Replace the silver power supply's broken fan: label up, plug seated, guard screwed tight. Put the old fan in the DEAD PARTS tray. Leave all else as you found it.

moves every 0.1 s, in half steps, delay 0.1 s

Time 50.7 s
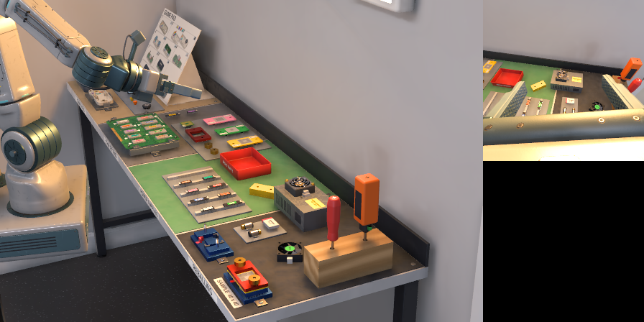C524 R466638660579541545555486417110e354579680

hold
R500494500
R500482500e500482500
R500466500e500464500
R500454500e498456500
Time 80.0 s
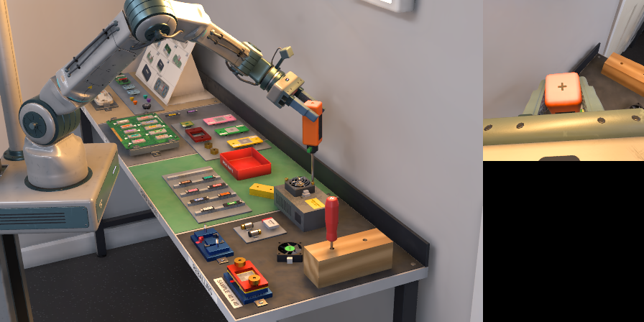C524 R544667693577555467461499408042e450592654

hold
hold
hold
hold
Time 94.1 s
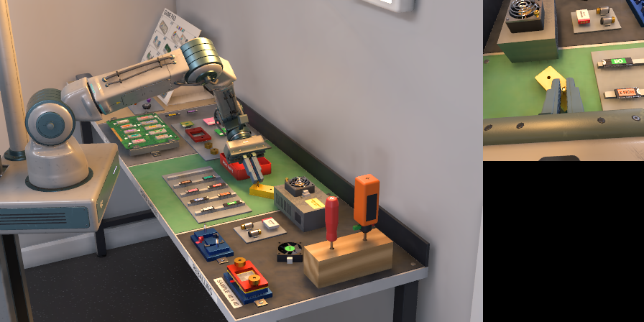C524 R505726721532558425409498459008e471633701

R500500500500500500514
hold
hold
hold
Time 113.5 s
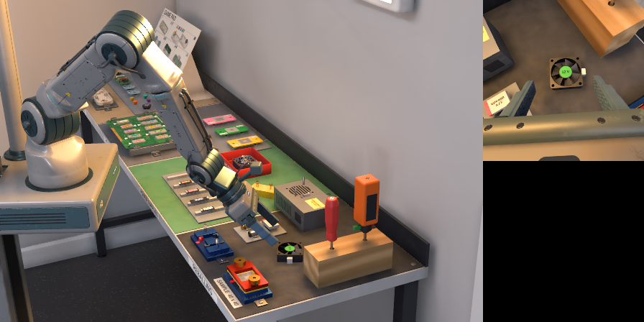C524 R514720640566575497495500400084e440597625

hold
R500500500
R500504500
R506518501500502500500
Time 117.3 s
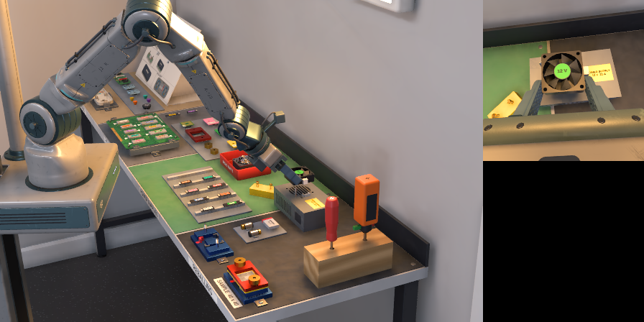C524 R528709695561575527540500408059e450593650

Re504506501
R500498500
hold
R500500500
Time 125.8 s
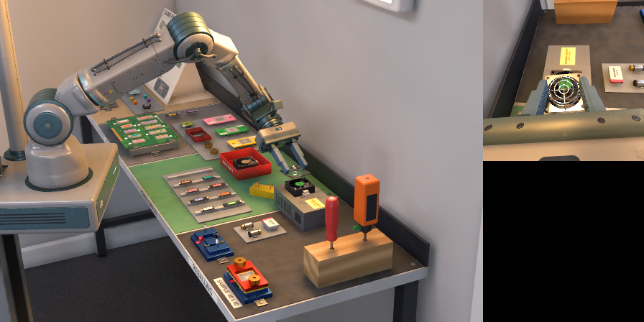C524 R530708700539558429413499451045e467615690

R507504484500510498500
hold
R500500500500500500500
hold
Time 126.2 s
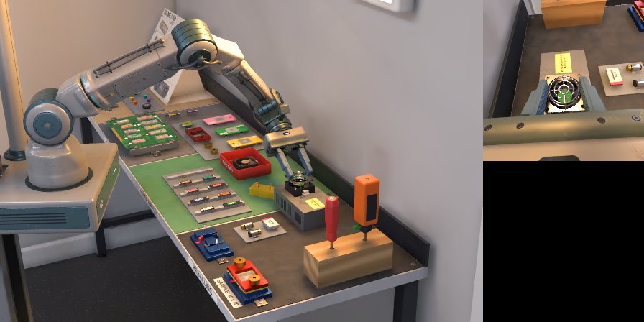C524 R532710695533558425409499459045e469618689

hold
R498506502
R500512502498500500500
R500514500
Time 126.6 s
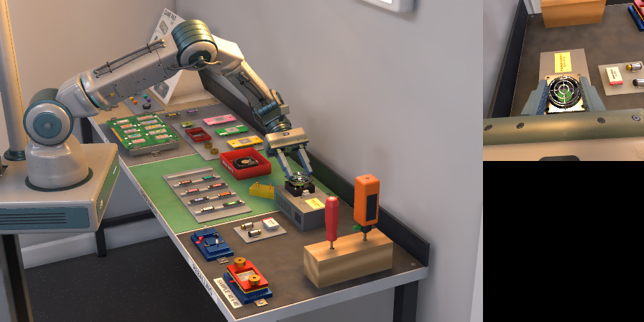C524 R532711696532558425409499459045e469619689

R500510500
R500508500
R500508500
R500506500
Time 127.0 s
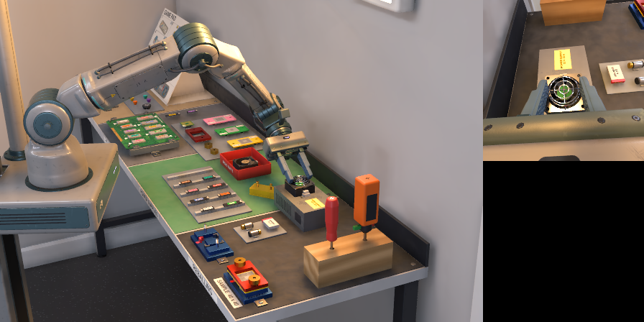C524 R532713696532557425409498459045e470621690

hold
hold
R500500498500500502512
hold
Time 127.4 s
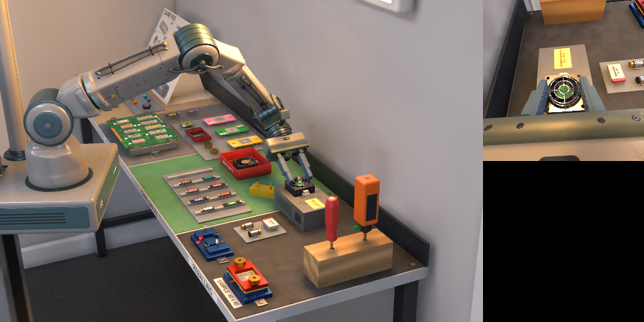C524 R532713696532557425409498459047e470621691

R500500500500500500500
hold
R500496502
R495476507
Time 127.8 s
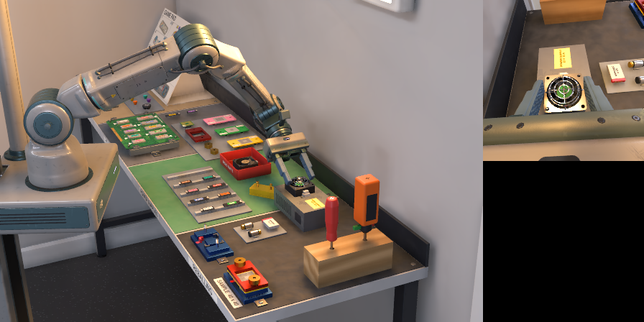C524 R532713696532557425409498459057e470621690

R491458516502500502465
R486470522512498506500
R485492522521494510500
R482510521527492512500
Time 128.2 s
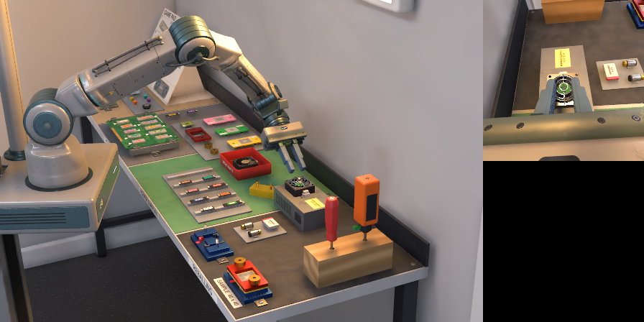C524 R530708699531563429409498458022e468616690

R481518523530492514500
R479520525530490516500
R477520526531490518500e499492451
R477520524531490518500e500496449
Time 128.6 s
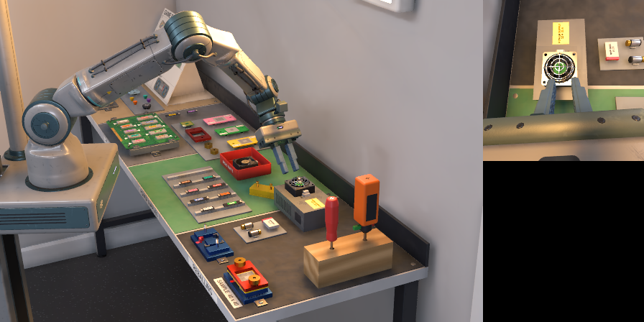C524 R525712706527582449413498451022e467611679

R477520524531490518500e501500451
R477518526531490518500
R477518526531492519500
R477518526529492520500
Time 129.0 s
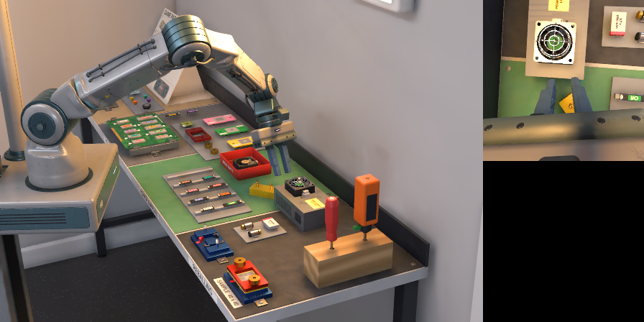C524 R521715710520593468417499445022e467611671

R477516524529490520500
R475514524529490520500
R477514524527492518500
R482512521522492515500
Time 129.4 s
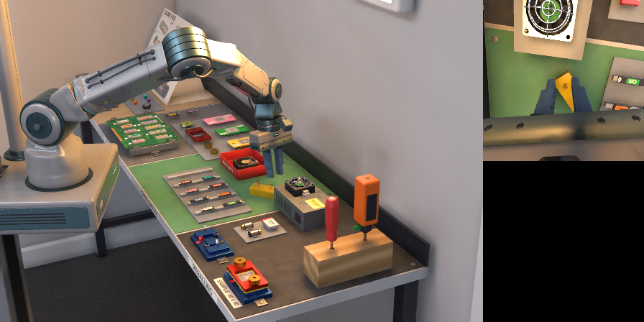C524 R515719716505600493421500439022e468616659

R485508516515494513500
R491504506508498508500
R497502503
hold
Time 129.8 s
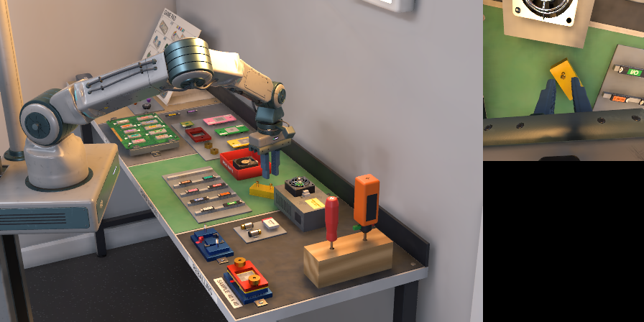C524 R513720719499600500423499436022e469620655

hold
R502516500
R502532500
R500536500
R500530500
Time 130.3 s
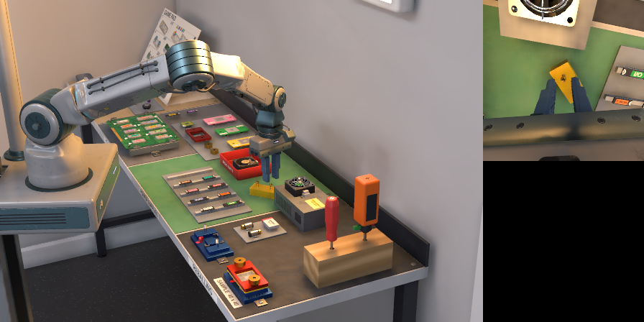C524 R513724719499600500423499436022e470623656

R500516500
hold
hold
R500500500500500500484
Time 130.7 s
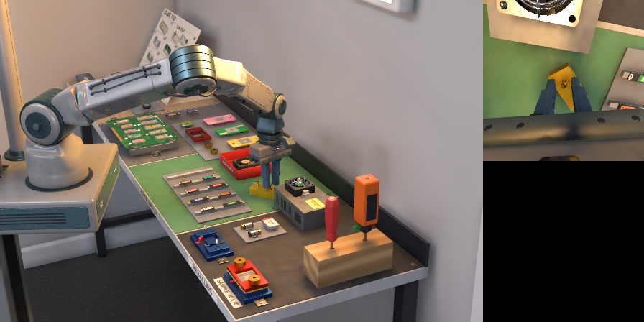C524 R513727719499600500423499436022e470624657

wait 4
R500500500500500500497
hold
hold
R500480500
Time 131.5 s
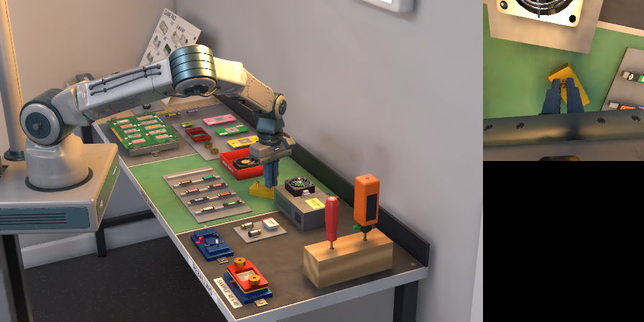C524 R513727719499600500423499436008e471624657

R500460498e491482488
R499450496500498500500
R503446493502496500500
R512436481500488500500
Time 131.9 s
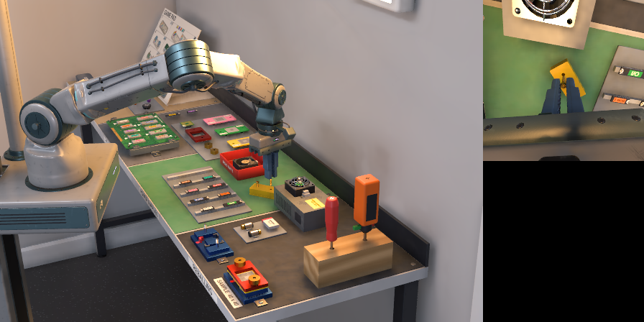C524 R513719718499600500424500436008e469620655

R519426467500480500500
R525432455500476500500
R530446450500474498500
R529476448500472500500
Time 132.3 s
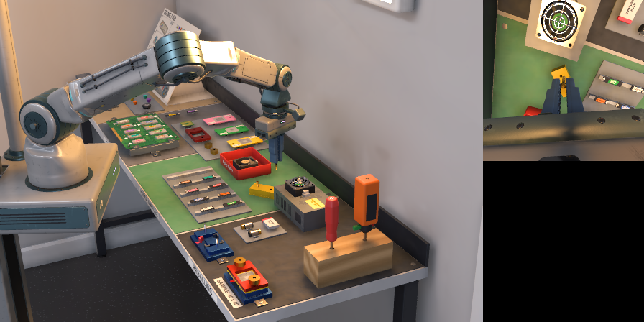C524 R519703709500600501436501423008e464613648

R528502451500472500500
R521524464500480500500
R512530479500488500500e507526486
R506520490e506520492
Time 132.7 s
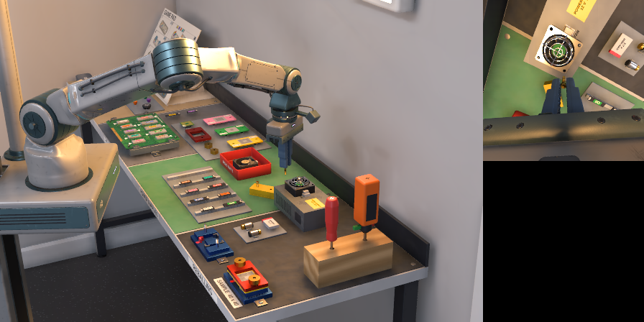C524 R523706702500600501448501415008e464616644

hold
R500500500
hold
hold
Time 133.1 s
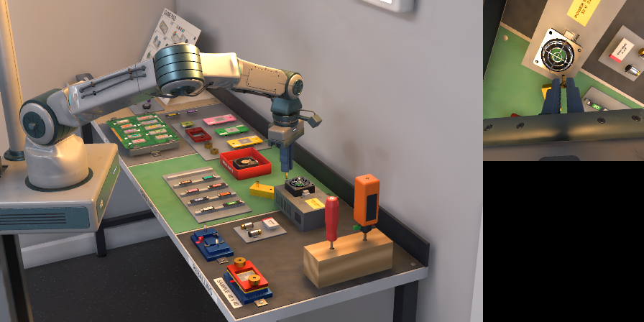C524 R523707701500600501449501414008e464619643

hold
R498506500
R498510502
R498512502
R500510500
R500508498
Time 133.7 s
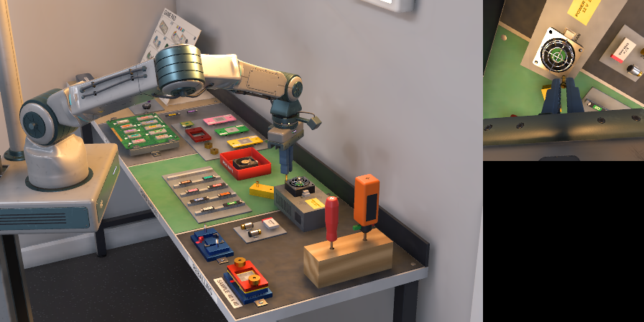C524 R523709701500600501449501414008e465620643

hold
hold
R500494500
R500486500
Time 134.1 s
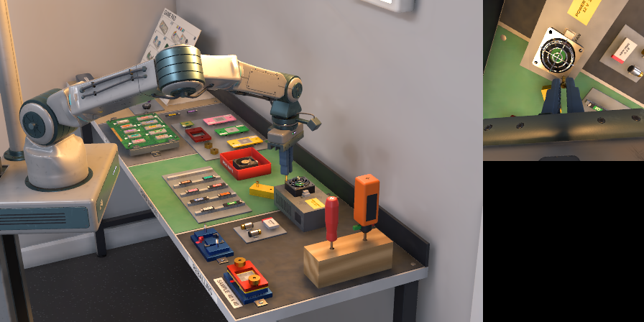C524 R523710701500600501449501414008e465619643

R500486500
hold
R500498500
hold
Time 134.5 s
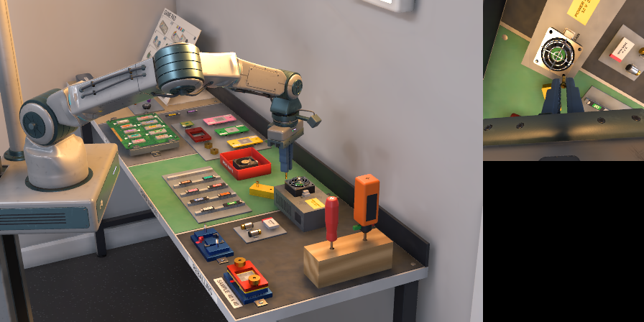C524 R523708701500600501449501414008e464619643

hold
hold
R500506500
R502510500
R502512500
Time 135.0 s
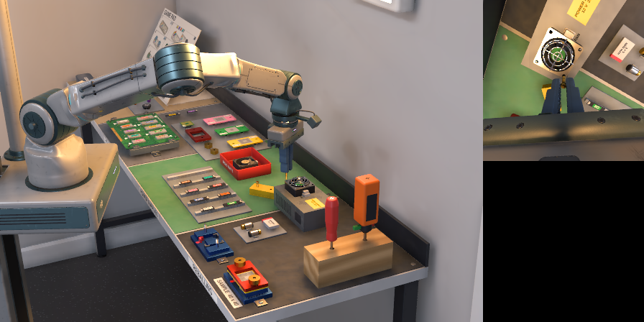C524 R523708701500600501449501414008e465619643

R500512500
hold
hold
hold
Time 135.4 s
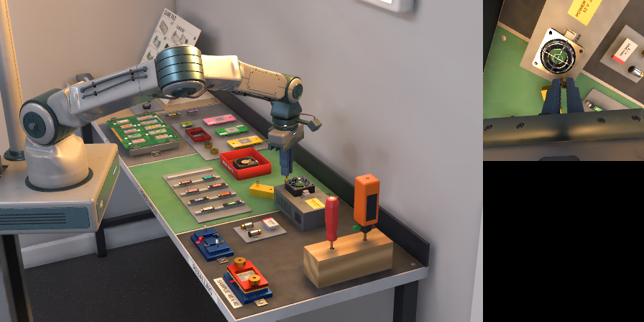C524 R523710701500600501449501414008e465620643

R500512498
R500522498500500502500
R500524500
R500518500
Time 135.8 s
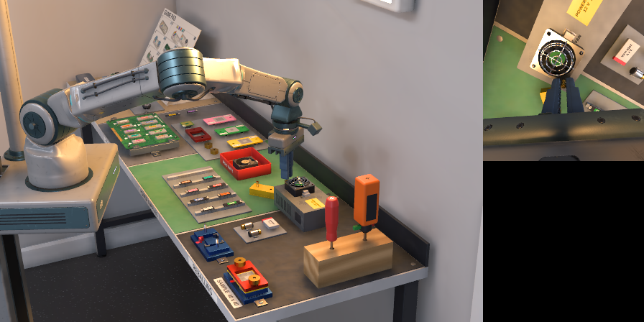C524 R523713701499600501449500414008e466621643

R500508500502500500500
hold
hold
R500500500500500500514
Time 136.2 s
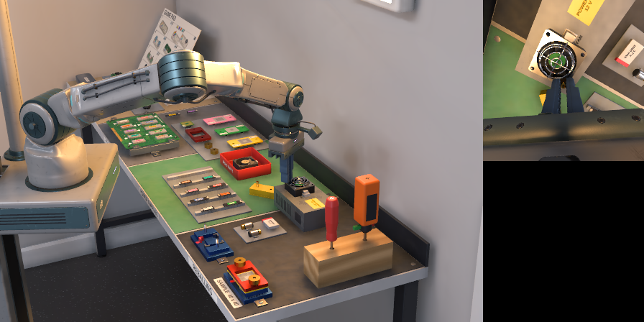C524 R523715701499600502449501414008e466623643

hold
hold
hold
R498488502500498500500
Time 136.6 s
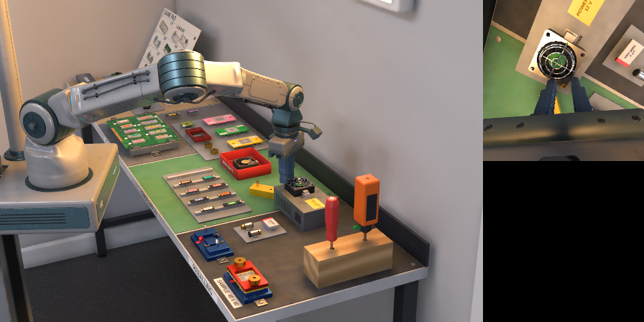C524 R523715701499600502449501414022e466623643

R497466505
R487456515500496500500
R470464531500492500500
R454482552498490500500e497482515
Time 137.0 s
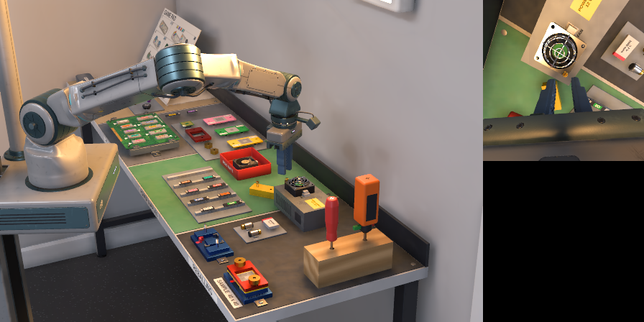C524 R521708703499600502452501413022e465619643

R445502564498486500500
R445528564498486500500
R451552556500488498500
R459558546500490500500
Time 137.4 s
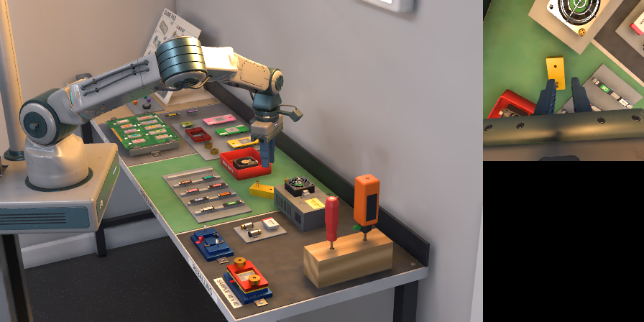C524 R509713718500600500461500408022e466617650

R469548536500492500500
R481530523500494500500
R490512510
R498502500
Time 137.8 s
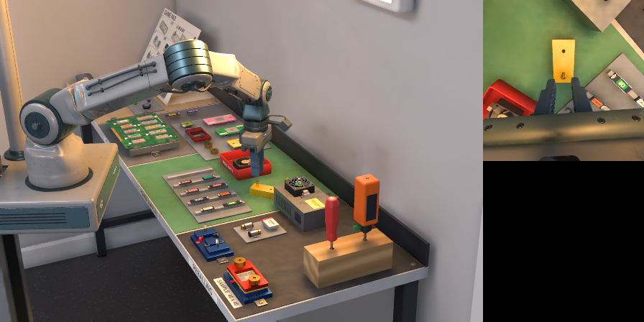C524 R504720723499600500465500406022e469620654

hold
hold
R500516500
R500534500
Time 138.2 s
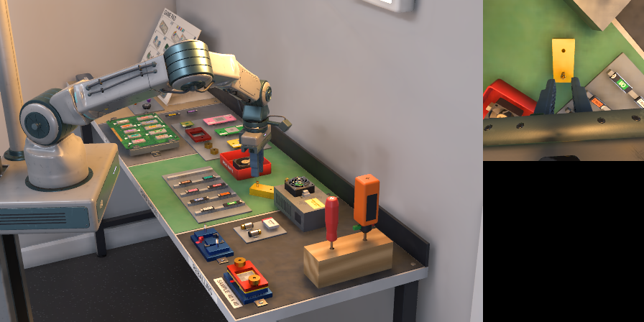C524 R504720723499600500465500406022e469620654

R500536500
R500528500
R500516500
hold
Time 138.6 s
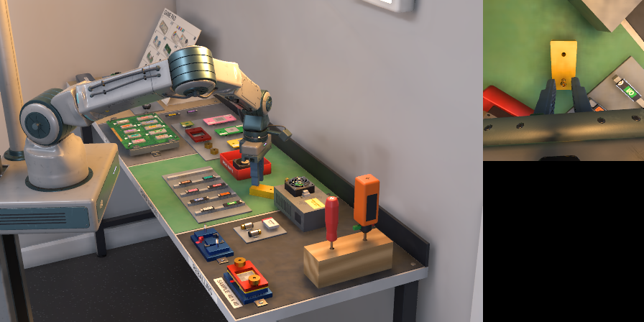C524 R504727723499600500465500406022e470624655

hold
R500498500500500500484
hold
R500500500
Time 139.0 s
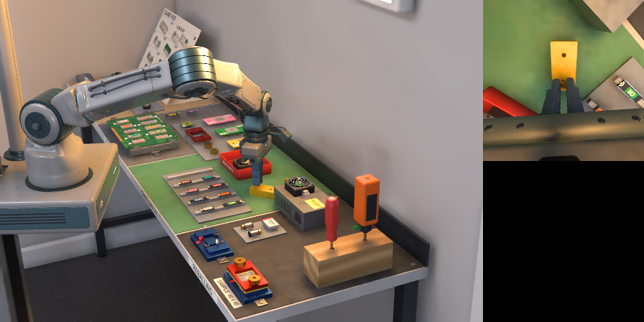C524 R504727723499600500465500406008e470624655

hold
R500500498500500500497
hold
R500500500
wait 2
R498478500e496494491
R500456500
R505440495
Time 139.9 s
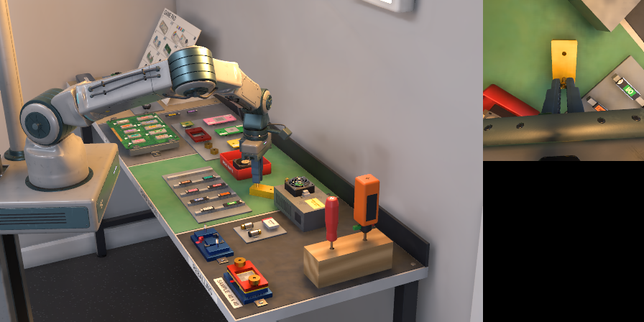C524 R504724723499600500465500406008e470624655

R514434489500502500500
R531426474500506500500
R548424460500508500500
R564434450500508500500
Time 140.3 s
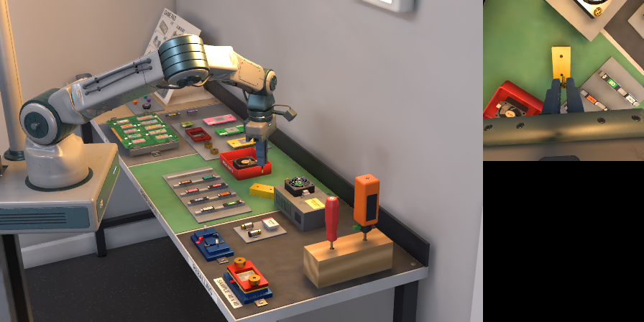C524 R509709719499600500463500407008e466617652

R575452442500510502500e495506477
R580472436500512502500e504522481
R583490432500512500500
R582508436500510500500
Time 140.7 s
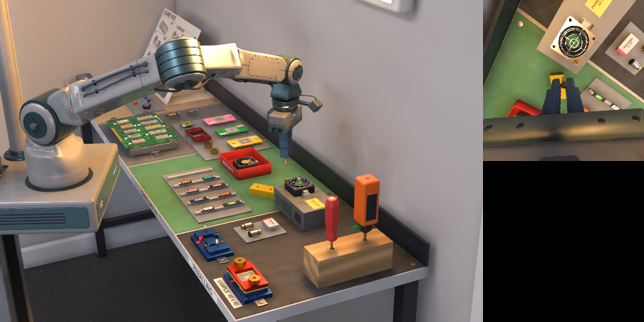C524 R528700704499600501455500411008e466618647

R575524442500510500500
R552534459500508500500
R530536477
R512522491
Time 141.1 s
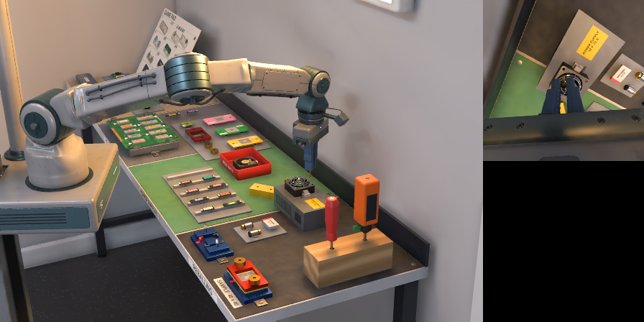C524 R539705695498600501450500413008e469625647

R503510497
hold
hold
hold
hold
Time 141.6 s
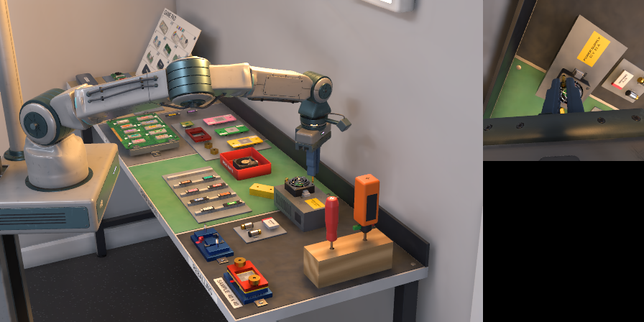C524 R540708695498600501450500413008e470628648

R500504500
R498508500
R498512500
R500512500
R500508500
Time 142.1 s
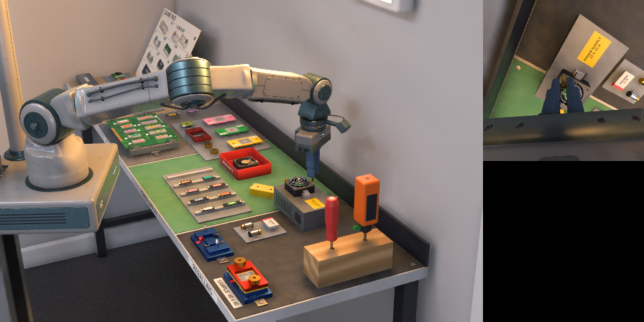C524 R540710695498600501450500413008e470628648

hold
hold
R500510500500502498500
R500522500
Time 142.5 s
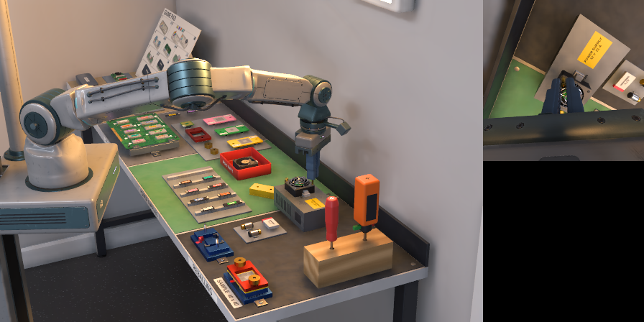C524 R540710695499600501450500414008e470629647

R500524500
R500518500
R500508500
hold
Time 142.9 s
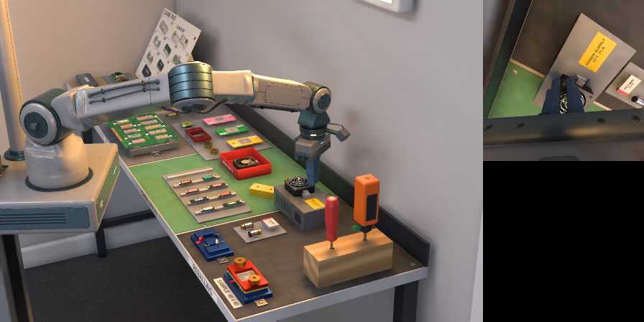C524 R540715695499600501449500414008e470631647

hold
R500500500498500500514
hold
hold
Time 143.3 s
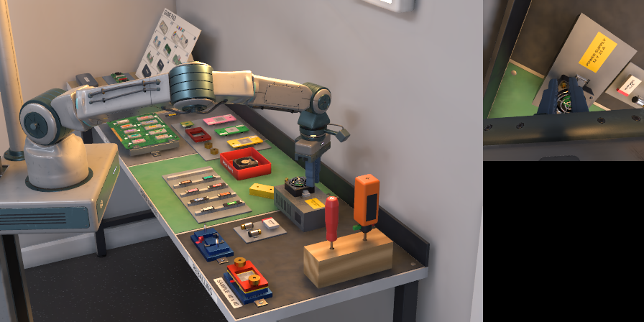C524 R540715695499600500449500414022e471631648

hold
R500486498500500498540
R501464496499500496540
R507458484498506490530
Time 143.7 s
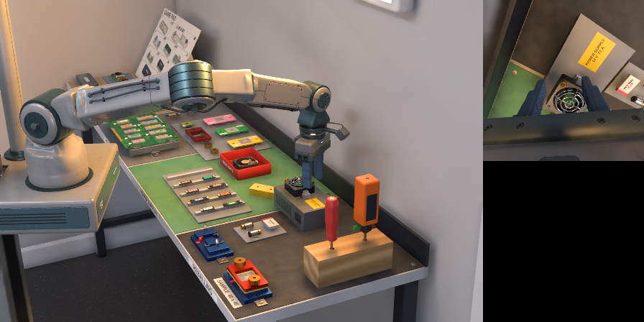C524 R540713694500600500449500414062e470630648

R513472466494512485500
R520486452491516479500
R522492446488518474500
R522492444487520472500e481470482
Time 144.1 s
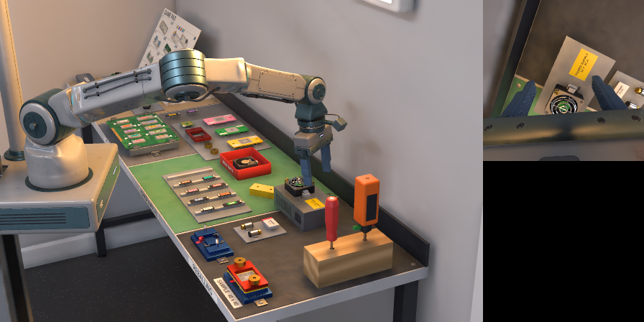C524 R543708687513599494441503419082e467623645

R521490442485520473500
R523490439484520475500
R521492440484522475500
R521490440484522475500
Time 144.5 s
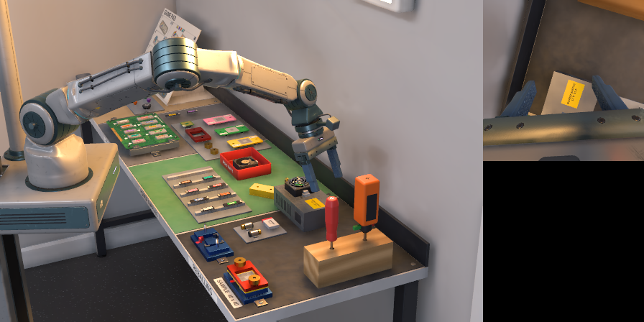C524 R549706672532592478429507430082e462614643

R521488440482522475500
R520488442480522476500
R520490442478522476500
R519490438479522478500
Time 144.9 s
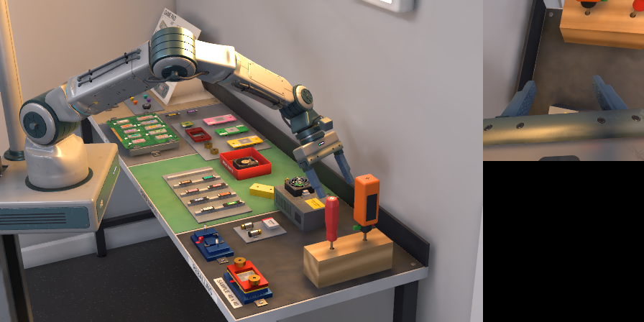C524 R553704660541582461421511440082e462611645

R519488438479524478500
R517486439479524478500e512514516
R516488443477522481500e516520515
R513490448480522484500
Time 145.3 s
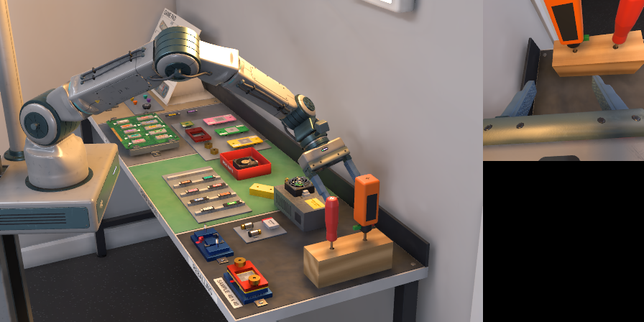C524 R557701647545568441414516452082e464612649

R511490460483518488500
R506494474488510492500
R501498487495504497500
hold
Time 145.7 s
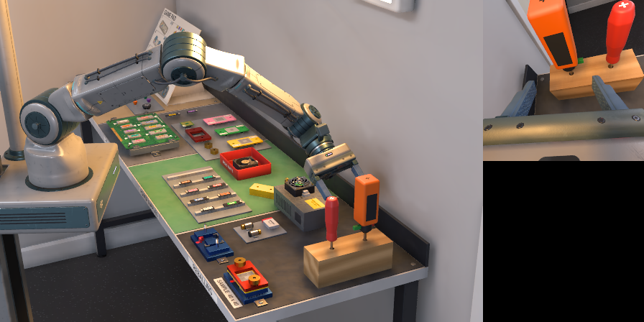C524 R559700639543557430410518460082e467616652

hold
hold
hold
R509510484503500493500
R519524465505500487500
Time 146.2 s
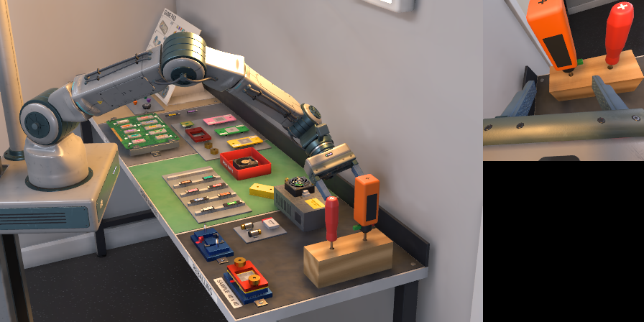C524 R559700638544557430410520460082e467617652

R525532449507500484500
R527534447509500484500
R524530451509500484500
R518524463505500487500
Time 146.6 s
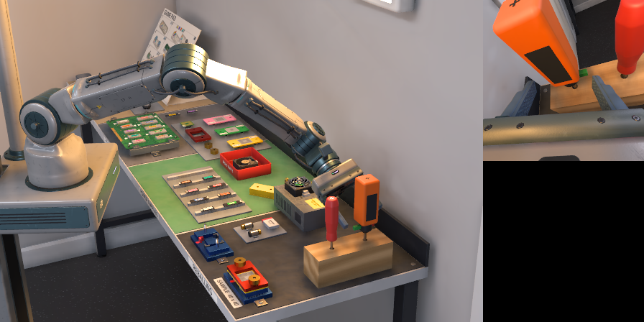C524 R564707628549555433413532462082e467621647

R510512479502500491500
hold
hold
R500498500
